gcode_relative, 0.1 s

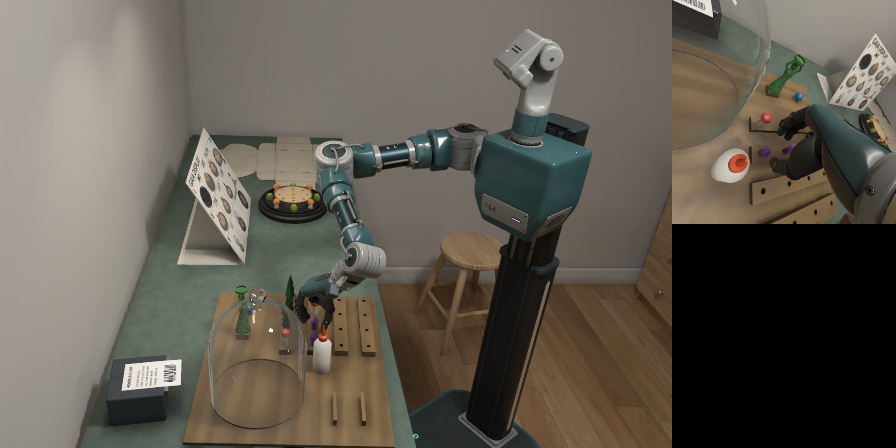R 551 -132 94, -1 0 -100, 38 -92 0, 36, tips 16 21 125, 24 72 126, 6 72 126, -10 40 66, -21 39 59. Base. Camera 1236 729 965, -57 -67 -49, -78 62 6

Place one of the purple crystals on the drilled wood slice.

G91 G1 X0.0 Y0.0 Z0.0 A0.0 B0.0 C0.0 S35.8
